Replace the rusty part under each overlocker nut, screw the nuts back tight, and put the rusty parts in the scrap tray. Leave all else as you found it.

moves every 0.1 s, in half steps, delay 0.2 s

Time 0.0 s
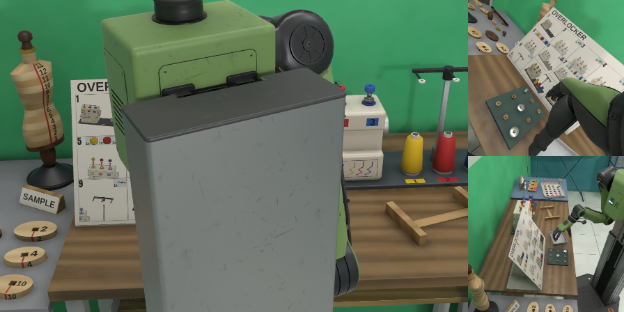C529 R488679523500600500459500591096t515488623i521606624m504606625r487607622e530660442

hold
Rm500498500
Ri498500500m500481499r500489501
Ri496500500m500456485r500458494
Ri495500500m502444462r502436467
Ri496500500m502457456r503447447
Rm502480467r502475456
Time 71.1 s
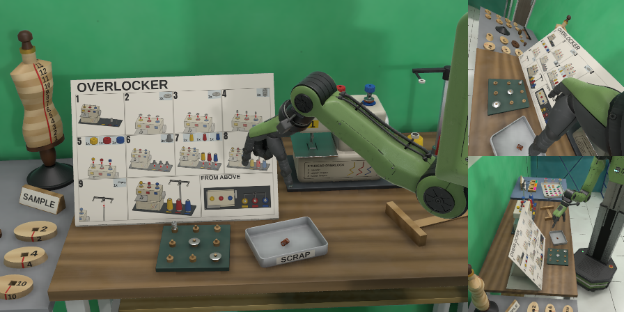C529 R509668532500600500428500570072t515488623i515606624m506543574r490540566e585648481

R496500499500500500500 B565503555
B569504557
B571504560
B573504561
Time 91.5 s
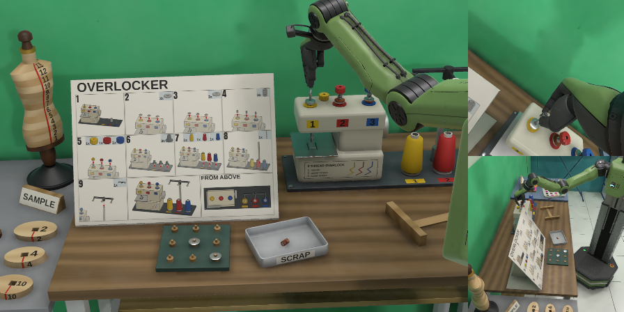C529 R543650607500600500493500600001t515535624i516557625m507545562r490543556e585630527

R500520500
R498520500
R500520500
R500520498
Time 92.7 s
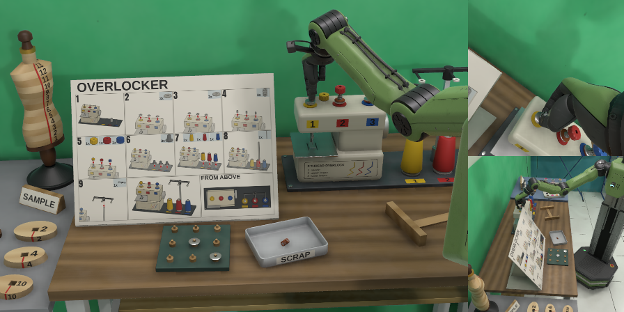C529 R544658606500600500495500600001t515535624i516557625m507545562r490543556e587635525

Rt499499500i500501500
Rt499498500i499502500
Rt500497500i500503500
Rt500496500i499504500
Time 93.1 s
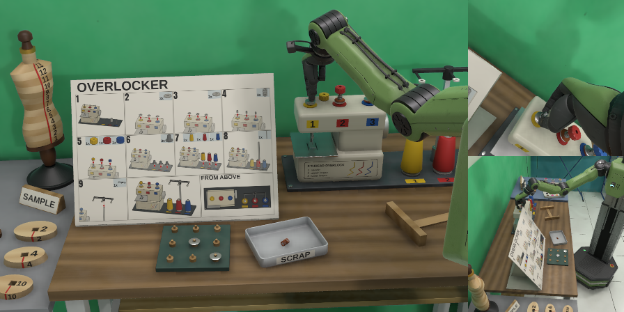C529 R544658607500600500495500600003t515534624i516558625m507545562r490543556e587635525

Rt500488500i499513500m500499505r500498504
Rt500490500m500499504r500499505
Ri500509500m500499508r500500506
Rm500500506r500499506
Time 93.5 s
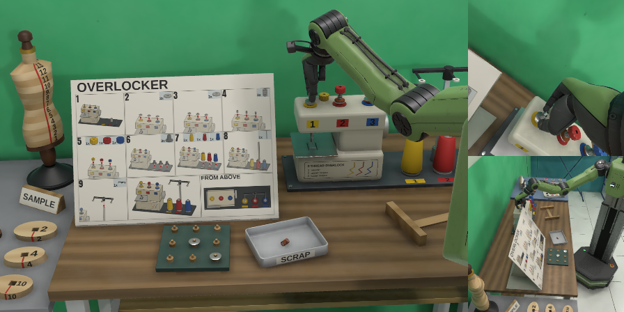C529 R544658607500600500495500600014t515526624i515566625m507544565r490542558e587635525

Rm499500506
Rm499500504r500498504
hold
hold
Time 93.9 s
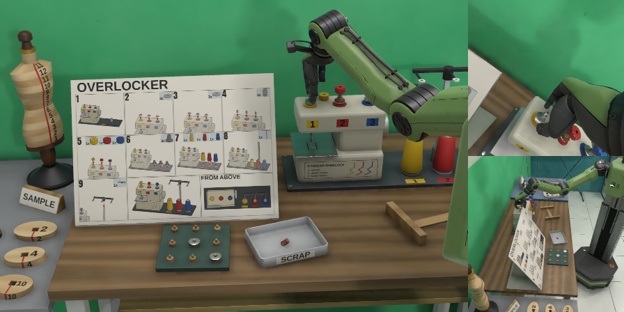C529 R544658607500600500495500600021t515522624i515572625m506543572r490541564e587635525

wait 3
R500490500
R500480500
R502470502
R508470504500502500500
R525480517500506500500
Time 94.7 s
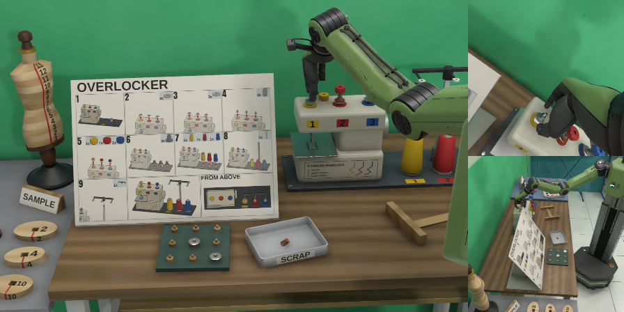C529 R544657607500600500495500600021t515521624i515573625m506543574r490540566e587634526

R538498528500510500500
R540514532500512500500
R533522526500510500500
R519520513
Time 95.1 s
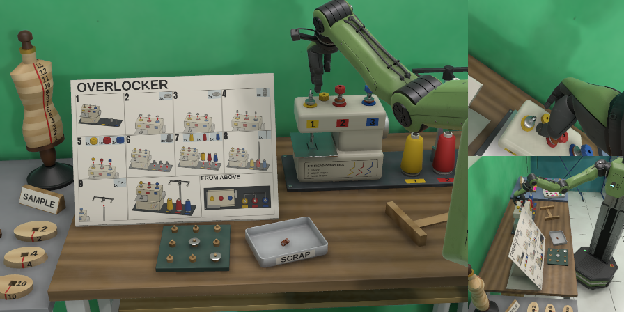C529 R549653610500600500498500600021t515521624i515573625m506543574r490540566e588630528

R508514504
hold
hold
hold
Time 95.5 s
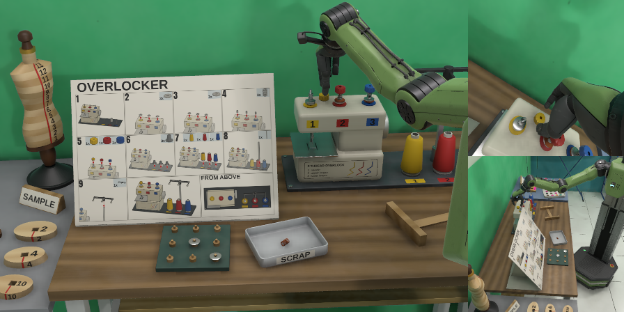C529 R553657613500600500503500600021t515521624i515573625m506543574r490540566e590630528

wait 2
R502508500
R502516500500502500500
R502522500
R500522500
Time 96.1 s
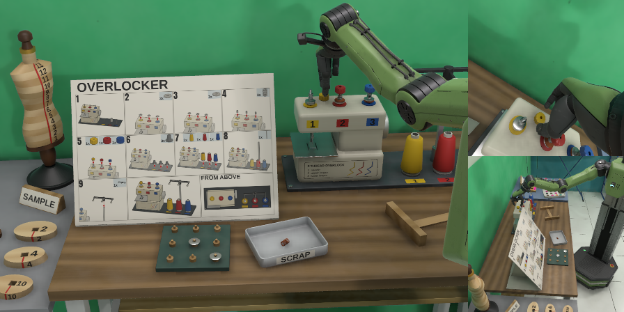C529 R553657613500600500503500600021t515521624i515573625m506543574r490540566e590630528

R500518500
R498510500
R498504500
hold
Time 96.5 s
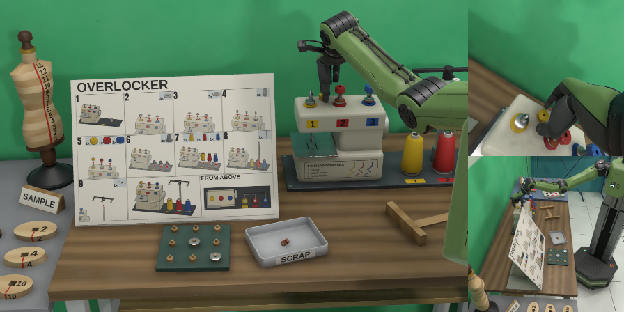C529 R554662614500600500504500600021t515521624i515573625m506543574r490540566e590632528

hold
Rt500504500i500495500
hold
Rt500504500i500495500
Rt500503501i500495500
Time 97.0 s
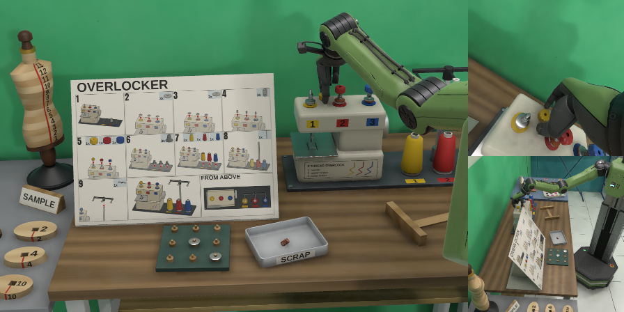C529 R553662614500600500504500600019t515523624i515571626m506543574r490540566e590632528

Rt500503501i500495500
Rt500504500i500494500
Rt500506500i500494500
Rt500503500i500496500
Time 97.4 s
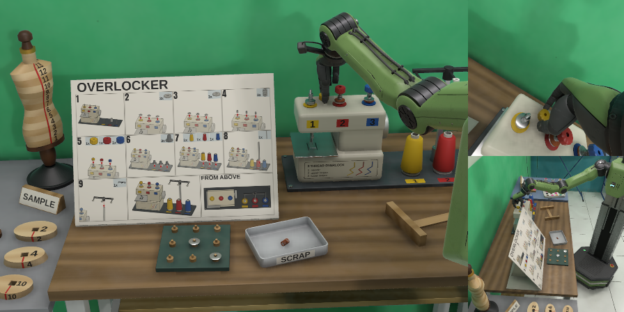C529 R553662614500600500504500600013t515527625i515566626m506543574r490540566e590632528

Rt500505499i500494498
Rt501509497i501490497m500500498r500500498
Rt501513496i502488496m501500497r500500497
hold
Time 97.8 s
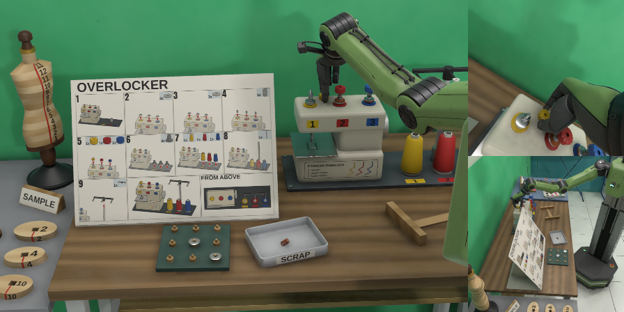C529 R553662614500600500504500600010t515528625i515564626m506543574r490540566e590632528

Ri502487496m500500497r500500497
Rt501513497m500500497r500500497
Rm500500497
Rm500500497r500500497
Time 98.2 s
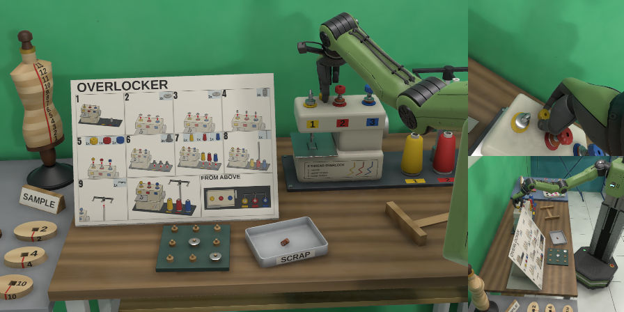C529 R553662614500600500504500600009t515529624i515563626m507543570r490540562e590632528

hold
R500496498m500500497r500501497
R500486498
R500472498m500500497r500501498
R496456498500498500500
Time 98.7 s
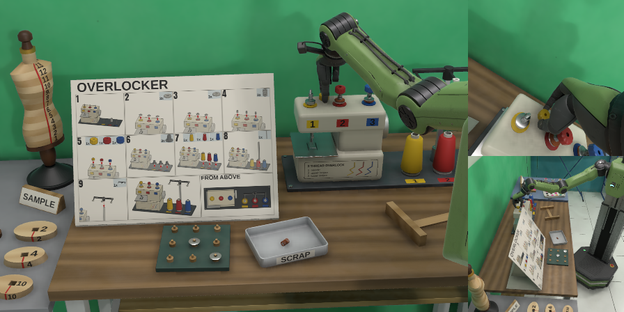C529 R553662613500600500504500600009t515529625i515563625m507544567r490540559e590632528

R485448489500494500500
R467448476500490500500m500501499r500501499
R458462468500488500500
R460478468500488500500
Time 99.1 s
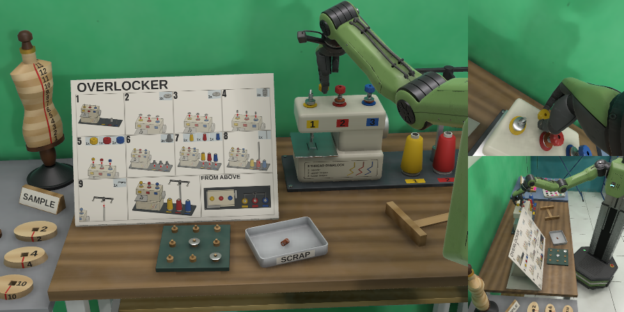C529 R552654613500600500502500600009t515529625i515563625m507544564r490541557e589630528

R469494476500492500500
R485502489500496500500
R494504498
hold
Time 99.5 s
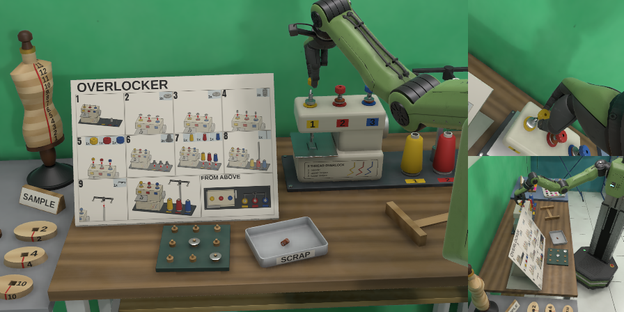C529 R545649607500600500494500600010t515529625i515563625m507545563r490542556e586631527

hold
R498500498
hold
hold
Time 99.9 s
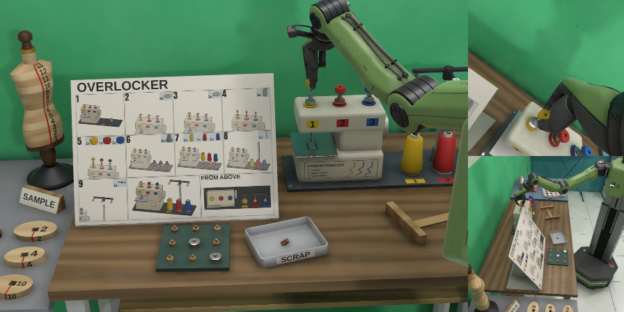C529 R544650606500600500494500600010t515529625i515563625m507545563r490542556e586631527

hold
R498506500
R498510500
R498516500
R500516500
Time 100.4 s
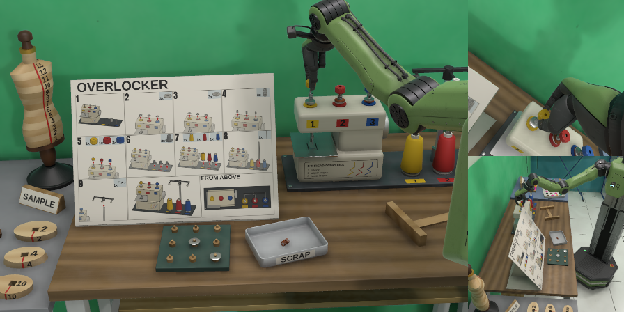C529 R544650606500600500494500600010t515529625i515563625m507545563r490542556e586631527

R500514500
R500510500
hold
hold
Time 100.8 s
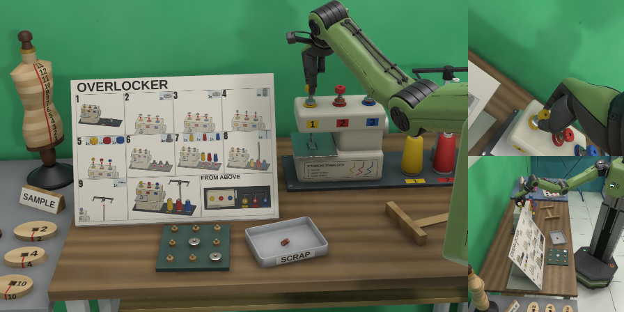C529 R544653606500600500494500600010t515529625i515563625m507545563r490542556e586632526

Rt501510498i501491498r500501500
Rt500503499i500497499
Rt500499500i500501500r500499500
Rt500498500i500502500r500499500
Rt500497500i500503500
Rt500496500i500504500
Ri500504500m500501503r500499504
Rt501499500m500500506r500499505
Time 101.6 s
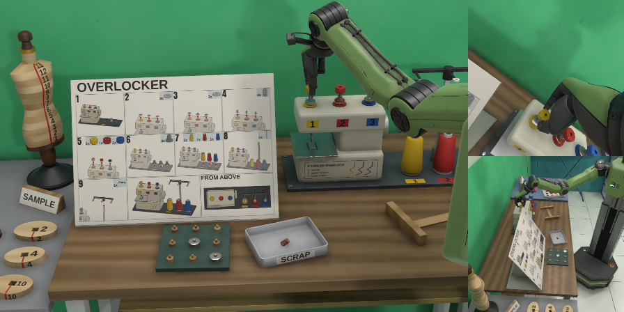C529 R544654606500600500494500600014t514526625i515566626m507545563r490542556e586633526

Rr500500507
Rm500499505r500499506
R496500496r500499505
R483502485500496500500
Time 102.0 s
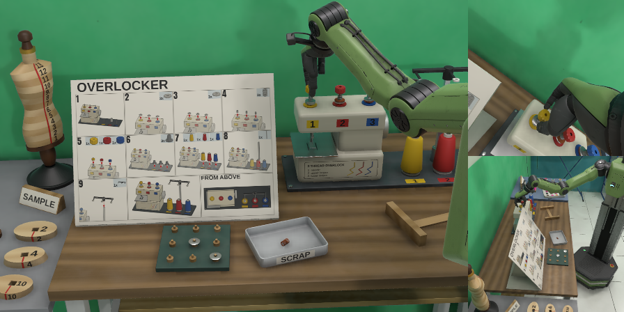C529 R544654606500600500494500600018t515524625i515570626m507544568r490541562e586633526

R478506473500494500500m499500502
R511504477500506500500
R550502493500520500500m500500502
R553500527i499496499m500500502
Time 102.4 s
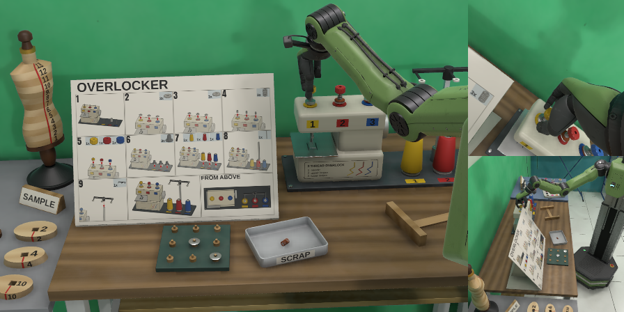C529 R541655603500600500492500600018t515524625i515571626m506544571r490540566e585634525

R521500549498500500500i500490499m500500502
R470496542500482500500i500496499m500500502
R433500514500474500500i500499500
R443500475502484500500
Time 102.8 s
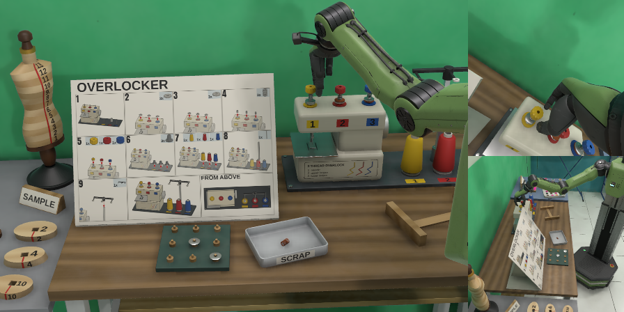C529 R548654609500600500497500600017t515524625i515569625m506544573r490540566e588633527

R481500449502500500500t508510499
R537504456500518500500t503505499
R567500484500526500500t500501500
R555500525
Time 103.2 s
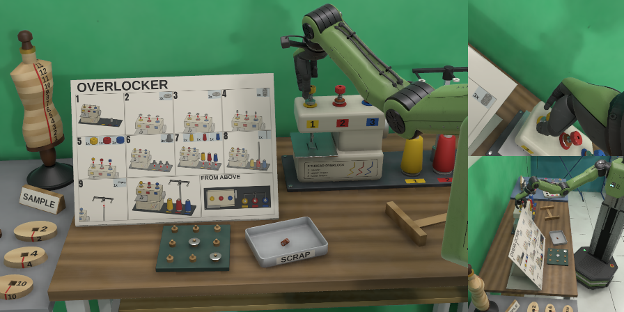C529 R540655603500600500490500600017t516524625i515569625m506544574r490540566e584633525

R515500549498500500500i500491499
R465496544500482500500i500497500
R435500514500474500500i500499500
R445500475502484500500i500501500
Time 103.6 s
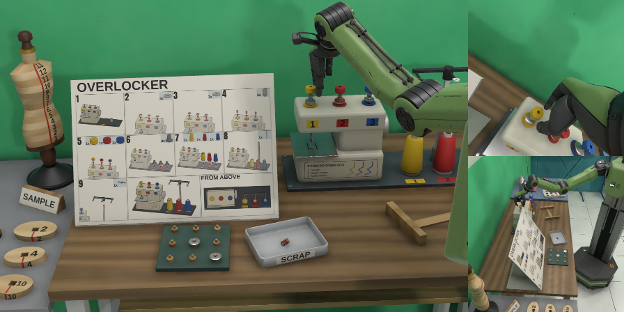C529 R548654609500600500497500600017t515524625i515569626m506544574r490540566e588633527

R481500449502500500500t508511499
R535504456500518500500
R565500484500526500500t501501500
R553500525
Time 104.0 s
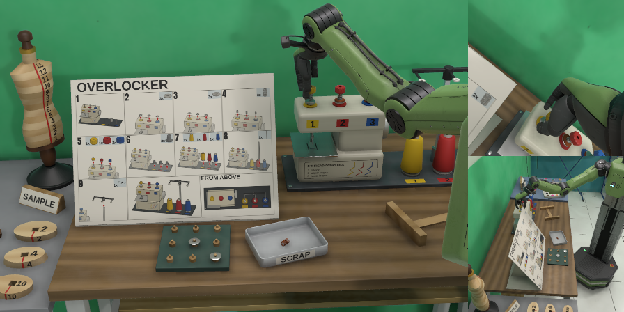C529 R540655603500600500490500600017t515524625i515569626m506544574r490540566e584633525

R517500549498500500500t499499500i500491499
R468496542500482500500i500497500
R435500514500474500500
R445500475502484500500
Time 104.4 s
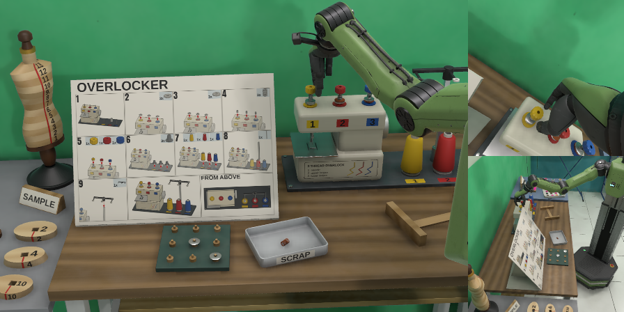C529 R548655609500600500497500600017t515524625i515569626m506544574r490540566e588633527

R481500449502500500500t509510500
R535504456500518500500
R565498484500526502500t501501500
R553498525t499500500i499498499
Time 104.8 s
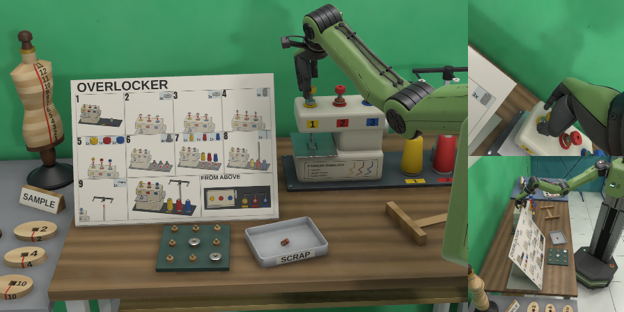C529 R540655603500600500490500600017t515524624i515569626m506544574r490540566e584633525

R517500549498500500500i500491498
R468498542500482500500i500498499
R435500514500474498500
R445500475
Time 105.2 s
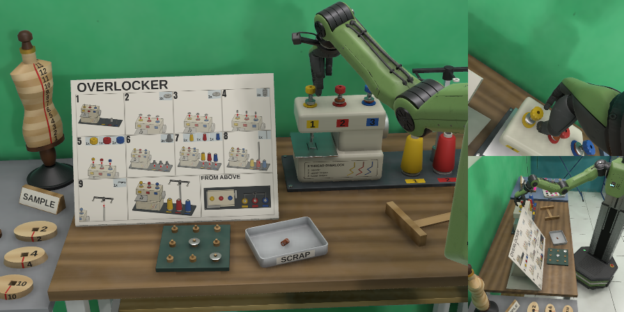C529 R548654609500600500497500600017t515524625i515568625m506544574r490540566e588633527

R481500449502500500500t509510499
R535504456500518500500
R565500484500526502500t501501500
R555500525t499499500i499498500
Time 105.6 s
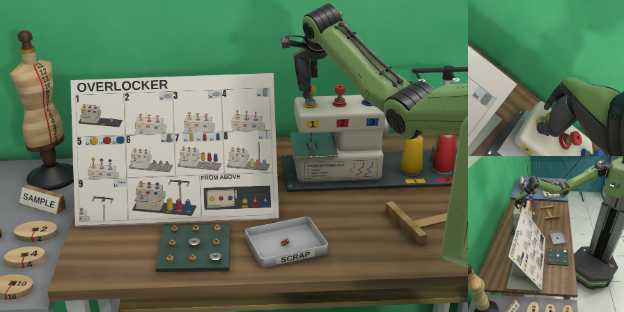C529 R540655603500600500490500600017t516525624i515569625m506544574r490540566e584633525

R519500549498500500500i500491499
R468496542500482500500i500497500
R433500514500474500500i500499500
R445500475502484500500
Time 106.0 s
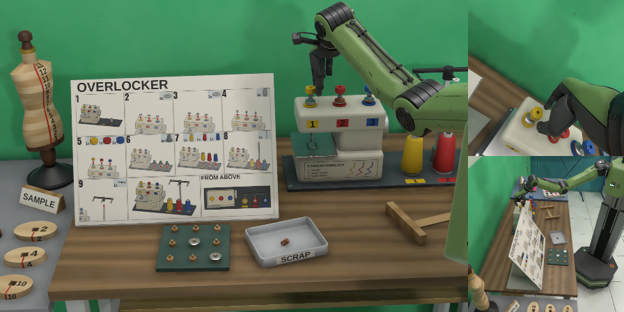C529 R548654609500600500497500600017t515524624i515569625m506544574r490540566e588633527

R481500449502500500500t508510500
R535504456500518500500
R565500478500526500500t501502500
R556500493498520500500t499500500
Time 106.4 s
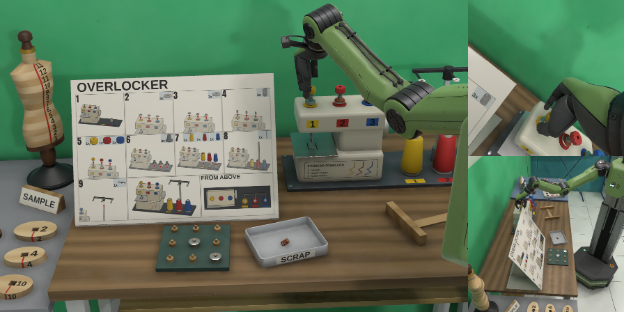C529 R540655603500600500490500600017t515524624i515569625m506544574r490540566e584633525

R526500494498510500500i500491499
hold
Ri500499500
hold
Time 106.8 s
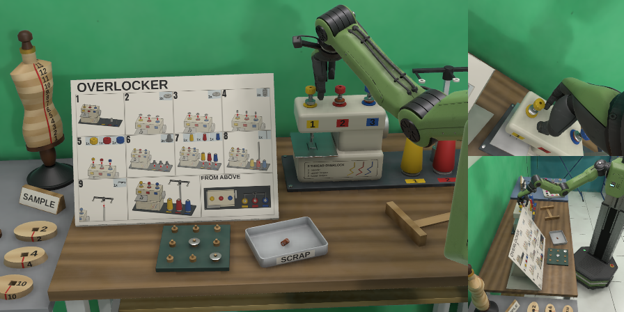C529 R549654602500600500502500600016t515525624i515569625m506544574r490540566e590638525

R502500502
R501498516500498500500
R497498546500494500500
R477500553500486500500
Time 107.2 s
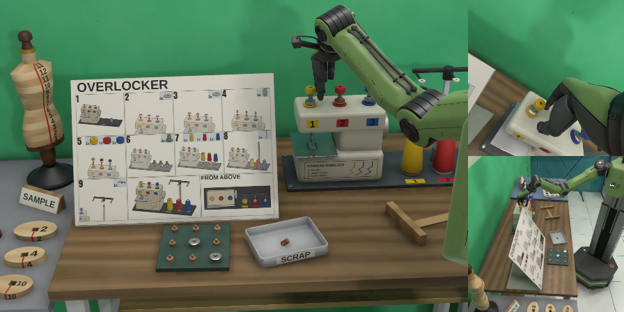C529 R549655602500600500502500600017t515525624i515569625m506544574r490540566e591637525

R446502533500476500500
R438500494502478500500
R458498456502492502500t508506500
R505502450502510500500t508511499
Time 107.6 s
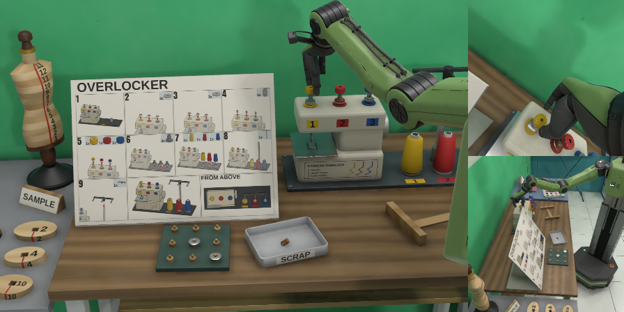C529 R543655610500600499490501600026t507516624i515569625m506544574r490540566e585629527

R552504467500524500500t503504500
R564500504500522500500t500501500
R542500540498510498500
R491496550500490500500i500495499
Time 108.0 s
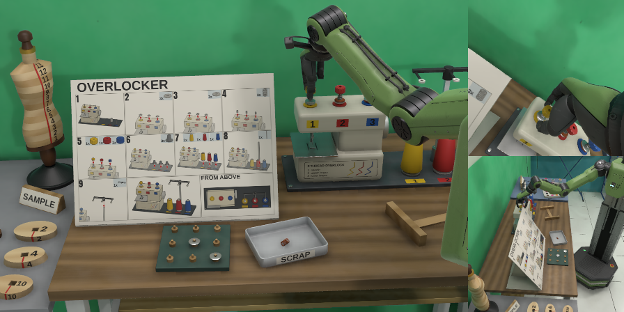C529 R545655603500600501498499600019t517526624i515576626m506544574r490540566e587636525

R444498531500476500500t499499500i500499500
R436502494500478500500
R458502458502492500500
R507504450502510500500t507510499
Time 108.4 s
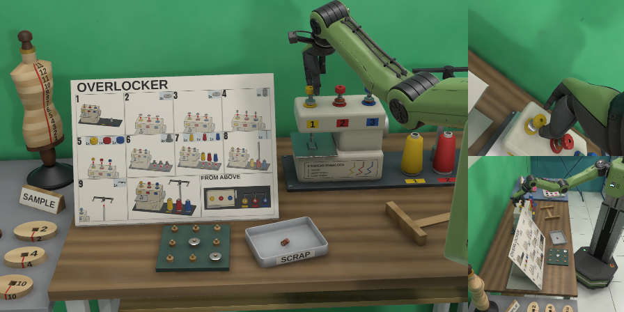C529 R543654610500600499490501600026t508515625i515569625m506544574r490540566e585629527

R554502465500524500500t502503500
R564498504500524500500t500501500
R542500540498510498500t499499500
R491498550500490500500i500495499
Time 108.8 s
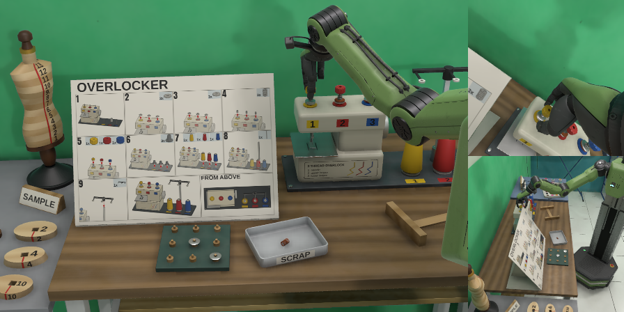C529 R545655603500600501498499600020t516525624i515577627m506544574r490540566e587636525

R446498533500476500500
R436502494500478500500i499500500
R458500458502492500500t507507500
R509502450500510500500t506510499i500501500
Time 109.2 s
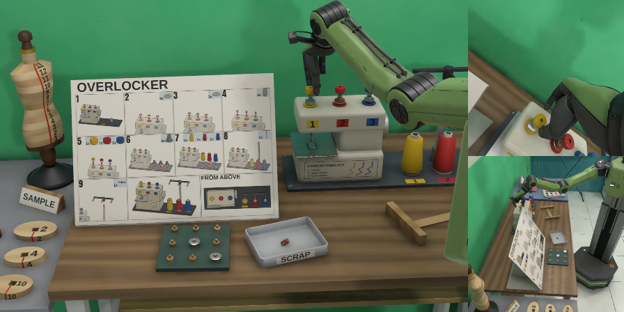C529 R543654610500600499490501600026t508515624i515568625m506544574r490540566e585629527

R554502467500524500500t501503500
R564498504500522500500
R540500540498508498500t499499500i499492499
R489498549500490500500
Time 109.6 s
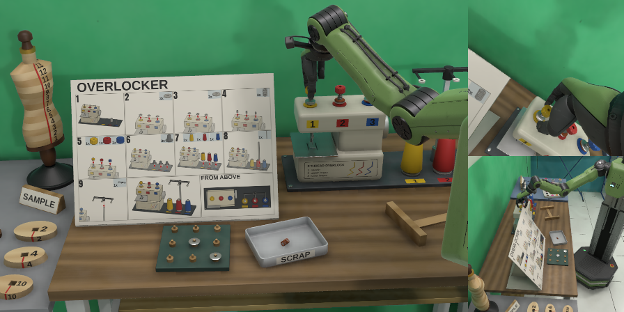C529 R545655603500600501498499600020t516525624i515576626m506544574r490540566e587636525

R444500533500478500500i500498500
R436502494500478500500
R458500458502492500500t508507500
R509502450502510500500t507511500
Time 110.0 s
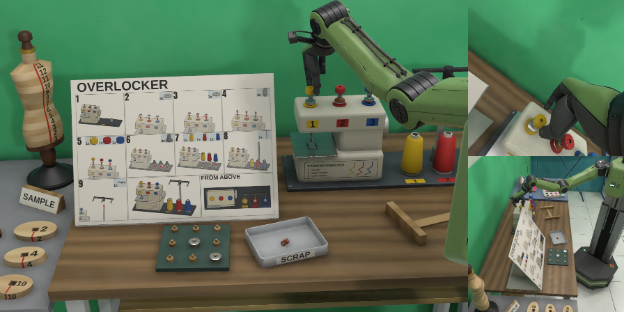C529 R543654610500600499490501600026t507515624i515569625m506544574r490540566e585629527

R554502467500524500500t502503500
R564498504500522500500t499500500
R542502540498508498500t499499500
R491498550500490500500t499499500
